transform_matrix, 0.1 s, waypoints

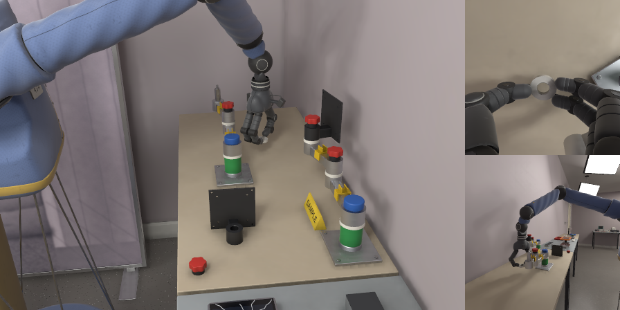R 802 78 49, 0 1 -100, -72 -69 -1, 33, tips 0 -29 159, 15 28 160, -15 26 160. Base. Camera 447 -1354 712, 16 88 -44, 98 -19 -3
matrix: 0.689 -0.725 0.004 0.802 -0.725 -0.689 0.007 0.078 -0.002 -0.008 -1.000 0.049; gripper: 0.033; thumb: 0.000 -0.029 0.159; index: 0.015 0.028 0.160; middle: -0.015 0.026 0.160
base: 0.000 0.000 0.000

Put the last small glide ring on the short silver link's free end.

matrix: 0.679 -0.734 0.004 0.802 -0.734 -0.679 0.008 0.078 -0.003 -0.008 -1.000 0.131; gripper: 0.018; thumb: 0.000 -0.020 0.155; index: 0.015 0.020 0.157; middle: -0.015 0.020 0.158
base: 0.001 0.000 0.000
